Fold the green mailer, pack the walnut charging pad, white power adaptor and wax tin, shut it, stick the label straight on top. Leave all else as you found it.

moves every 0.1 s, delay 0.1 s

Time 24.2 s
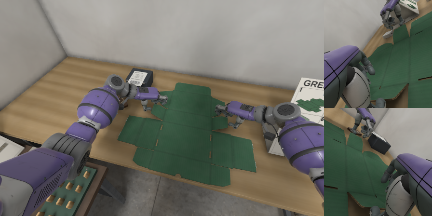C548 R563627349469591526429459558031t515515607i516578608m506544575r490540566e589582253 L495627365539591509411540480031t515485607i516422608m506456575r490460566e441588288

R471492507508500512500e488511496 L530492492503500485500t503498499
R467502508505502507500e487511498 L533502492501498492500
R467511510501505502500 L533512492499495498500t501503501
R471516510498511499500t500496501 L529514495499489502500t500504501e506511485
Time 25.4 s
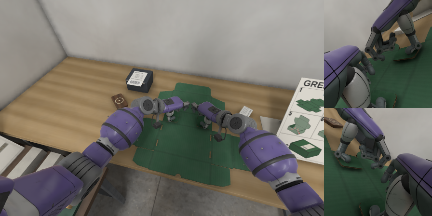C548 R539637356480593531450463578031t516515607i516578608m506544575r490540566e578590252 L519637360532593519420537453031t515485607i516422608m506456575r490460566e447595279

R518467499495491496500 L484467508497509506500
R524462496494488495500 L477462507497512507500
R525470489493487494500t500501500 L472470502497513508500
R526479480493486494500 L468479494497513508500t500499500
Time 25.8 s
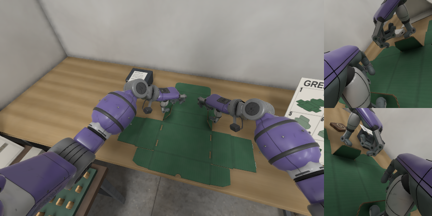C548 R549623353483596520435474572031t516515607i516578608m506544575r490540566e588581255 L510623362524596510410526465031t516485607i516422608m506456575r490460566e440588287

R525488472494487495500 L465488486497513507500
R522496462495488496500 L463497477497513506500
R518502455496489497500 L463502469498511505500
R513507451497490497500 L465507463499510504500
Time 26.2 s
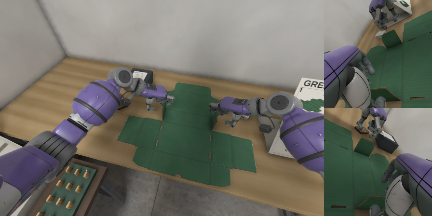C548 R558621337487599511422483560030t516516607i516578608m506544575r490540566e598578247 L494621352516599504403517481030t516484607i516422608m506456575r490460566e427586285

R509510449498491497500 L468510459499509503500
R504514448498493498500 L473514456499507503500
R499516450498494499500 L477516455499506502500
R496520452498495499500 L481520455499505502500
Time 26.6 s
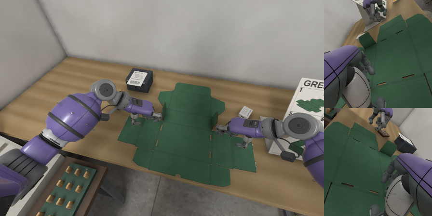C548 R561626315490599507415488551030t516516607i516578608m506544575r490540566e605577230 L482626334512599502401512493030t516484607i516422608m506456575r490460566e413587272

R494523455499496499500 L484523458499504502500
R493526463499497499500 L489525464499503501500
R492526473e501500483 L494526472
R493524485 L498525483
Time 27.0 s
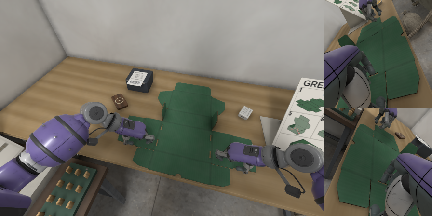C548 R558637298491599505413489548030t516516607i516578608m506544575r490540566e607576219 L477637318511599500401511497030t516484607i516422608m506456575r490460566e406587260

R496519495 L501519494
R498511499 L502511499
hold
hold
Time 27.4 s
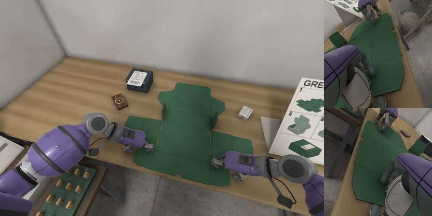C548 R557642297491599505413489548030t516516607i516578608m506544575r490540566e606578218 L477642316510599500401510497030t516484607i516422608m506456575r490460566e407589258

Rt500499500 Lt500501500
hold
R498501501 L502501499
R496501502 L504501499
R494501502 L506501498
R494500501 L506501498t501500500
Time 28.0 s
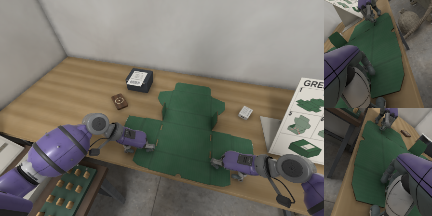C548 R556642297491599505413490548031t516515607i516578608m506544575r490540566e606578219 L478642316510599500401510497031t515485607i516422608m506456575r490460566e408589258

R496496500500499501500 L504497498500500499500
R497492499501499502500 L501493497500500498500
R497488499503500505500 L501488498500500495500
R497486500504500507500 L503485498500500492500
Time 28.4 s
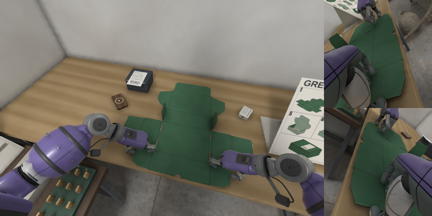C548 R554639297489599506412488547032t515514608i516578608m506544575r490540566e606577217 L479640315512599500401512497032t516486608i516422608m506456575r490460566e407589257

R495482501506500511500t501502499 L506481498500500487500
R492478502508501515500 L508478498500500483500t501498499e501504488
R487477502509501517500t501503499 L512477496500500481500t501497499
R482479503509501517500t501504499 L517479495500499480500
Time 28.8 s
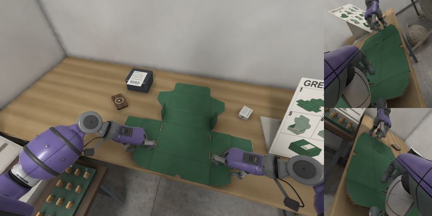C548 R552631298473595515416469545033t516514607i516578608m506544575r490540566e607577213 L481631314531595501405531497033t516487608i516422608m506456575r490460566e406589253

R476484505509505516500 L523484494500495482500t501496499
R472493507507510512500 L528493494500490487500
R470503509504514507500 L532503494500485492500
R471512510501517502500t501496501 L532511495500483497500t500503501
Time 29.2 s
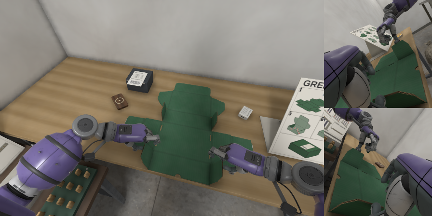C548 R543623300458586529429449548024t516522605i516578608m506544575r490540566e602581209 L491623313550586507415551489024t517478605i516422608m506456575r490460566e411594245

R474512510499518499500t500495501 L529511496500483501500t499505501
R477508508498515498500 L523509496499484504500
R479510507497514497500t500498501e463528491 L520513497498486505500
R484515506495513495500 L516516499498487506500t500502500
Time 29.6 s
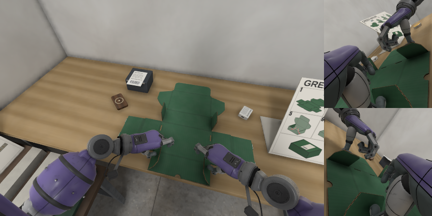C548 R532628304467588535441452565030t516516607i516578608m506544575r490540566e593589206 L502629311544588517418548467030t516484607i516422608m506456575r490460566e420599236

R489519505494512495500t500499500 L513518498497489507500
R492521504494510495500 L511519499497491507500
R495516503496506496500 L507515500498494505500
hold
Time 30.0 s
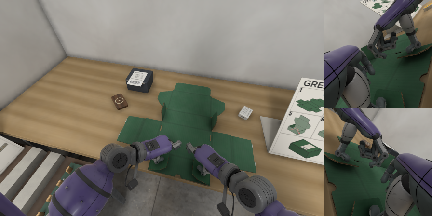C548 R527636306479592532450462577031t516515607i516578608m506544575r490540567e577598204 L507636311533592519420538453031t516485607i516422608m506456575r490460566e430602231

R505491500498497498500 L496492502499503502500t501500500
R513473500496492497500 L488473506498508505500e488498522
R522463499494489496500 L480463509497511507500e481495533
R528466496493487495500t500501500 L474466509496513508500e474490540
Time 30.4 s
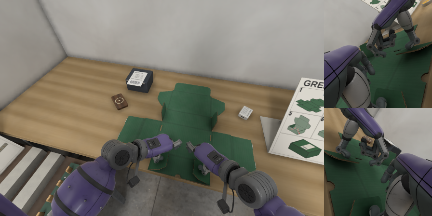C548 R531629306481594526443467576031t516515607i516578608m506544575r490540567e586594209 L504630312529595515415533458031t516485607i516422608m506456575r490460566e426601239

R534474496493485494500e540474520 L468474512497515508500t500499500e471485542
R538485497494485494500e531476516 L464485516497515508500e473482539
R544493500495485495500e527476515 L461493521498515507500e476481537
R546500504496485496500e522479515 L461500526498515506500e482482533
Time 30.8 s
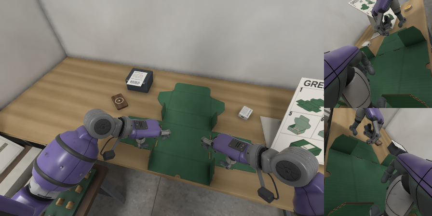C548 R546620304485598514426480564030t516516607i516578608m506544575r490540566e601583216 L489620317519598505405520476030t516484607i516422608m506456575r490460566e414594255

R549505508497486496500 L460506530499514505500
R548511511497488497500 L463510532499512504500
R547516513498490497500 L465516533500510503500
R545520514499492498500 L467520534500508502500
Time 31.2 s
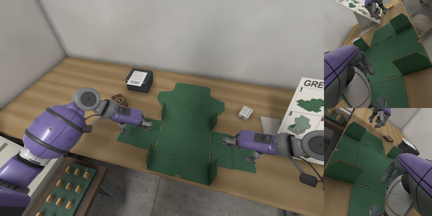C548 R568623307488599507414486549030t516516607i516578608m506544575r490540566e605578224 L472623330513599501401513495030t516484607i516422608m506456575r490460566e411587268

R540524515499493498500 L471524532500507502500
R535528515499494498500 L476528530500506502500
R523527513 L486528522
R512524509500499499500 L493524513501501501500
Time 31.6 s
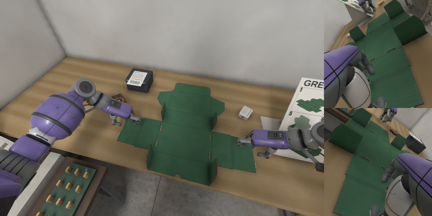C548 R584634314489599504409488540030t516516607i516578608m506544575r490540567e602579235 L461634343512599499401512505030t516484607i516422608m506456575r490460566e416584278

R504519504 L498518505
R500515501 L500514501500500501500
R499510500500500499500 L501510500
hold
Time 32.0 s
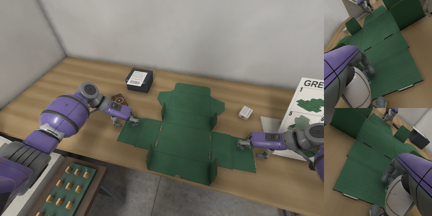C548 R585641316490599504409489539030t516516607i516578608m506544575r490540567e600580238 L460641345511599499401511506030t516484607i516422608m506456575r490460566e419585280

hold
R497502501 L503502499t499501500
R495502501 L505502498
R493502500t499499500 L505502497
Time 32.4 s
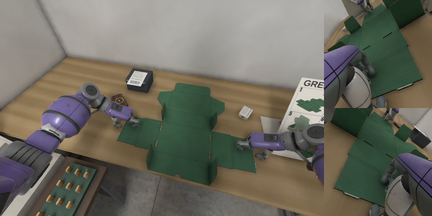C548 R585641316491599504409490539030t516516607i516578608m506544575r490540567e599581238 L460641345510599499401510506031t516485607i516422608m506456575r490460566e419585280

R493501500 L505501497
R494497499 L503497497
R496491499500500501500t501500500 L502492497500500499500
R497484499501500503500 L502485498500500497500
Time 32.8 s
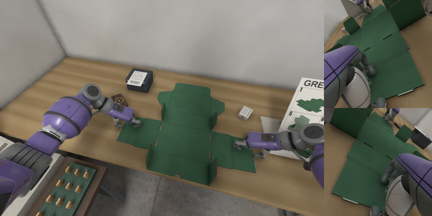C548 R583641315491599504409490539032t515514607i516578608m506544575r490540567e600581237 L461640344510599499401510506032t515485607i516422608m506456575r490460566e418585279

R496480500502500505500 L504480498500500495500t500499500
R491476502503500506500 L509475498499500493500
R486472504503500508500t501502499 L514472496499500491500t501498499
R480474505503500508500 L520474495499500491500t501497499
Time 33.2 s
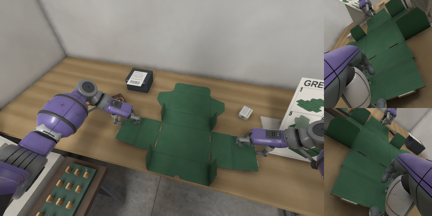C548 R580631316484598508410482539033t516513608i516578608m506544575r490540567e602580235 L464631344518598499402518506033t515487608i516422608m506456575r490460566e416585278

R477478505503500508500t500504499 L522479494499500492500t501496498
R480486504503500507500t500503499 L520487494499500493500
R487495503502500506500t500503499 L514495496499500494500
R506508499501500504500 L495508502499500496500
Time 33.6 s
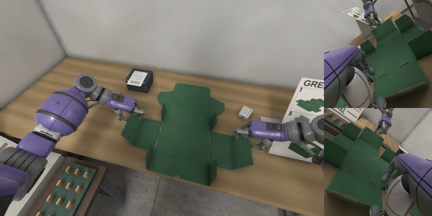C548 R573622318474596512412472538030t516516607i516578608m506544575r490540567e601581234 L472622342528596499404528506029t516483606i516422608m506456575r490460566e417586277

R525520495 L476519507
R531526494 L473520508t500501500
R528526495t500499500 L480513506500500501500
R519525496t500498501 L494502501501500503500t500502501
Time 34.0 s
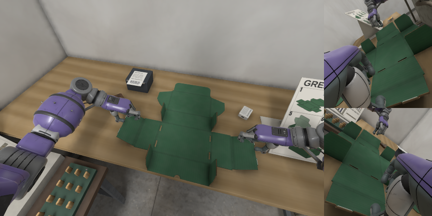C548 R582630316472595512413469538029t516518606i516578608m506544575r490540567e600581235 L463628344530595498405530505029t516483606i516422608m506456575r490460566e416585278

R508525497 L511495496502501504500
R502517498 L527495492503502505500
L538498489503503506500
L544503487504503507500
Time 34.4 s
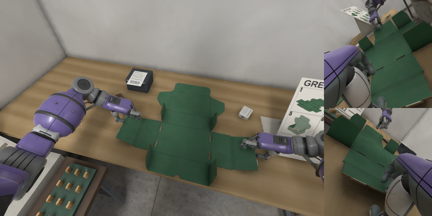C548 R586638315471595512413469538030t516516607i516578608m506544575r490540567e598582237 L470627342524597501403524508031t516484607i516422608m506456575r490460566e418587277

R500500500 L548505486504503506500
L547506486504502506500
L547507486505503506500
L547507486505503506500
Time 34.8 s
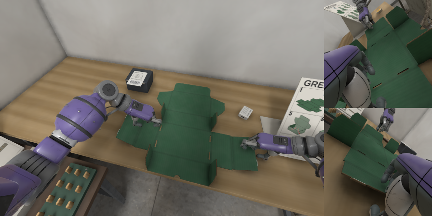C548 R586638315472595512413469538030t516516607i516578608m506544575r490540567e598582237 L490630337514599506402513513031t516484607i516422608m506456575r490460566e426591277

L546507487504503506500
L546508487504503506500
L541509488504502505500
L530513491503502503500
